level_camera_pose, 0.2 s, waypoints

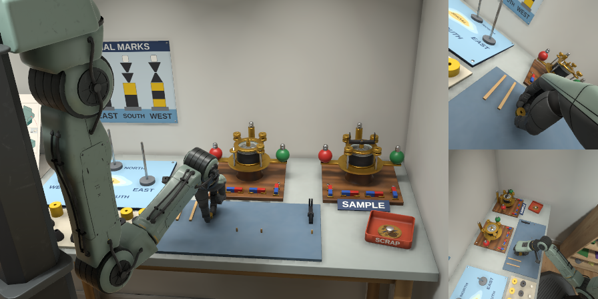R -96 847 1245, 0 100 0, 15 0 99, 17, tips 19 36 149, 31 72 150, 8 73 150, -13 48 78. Base. Camera 878, -3 46 89, 100 6 0
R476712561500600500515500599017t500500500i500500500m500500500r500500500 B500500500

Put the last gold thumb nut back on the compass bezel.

R476707562500600500515500599002t501509498i499495498m500496499r500500494
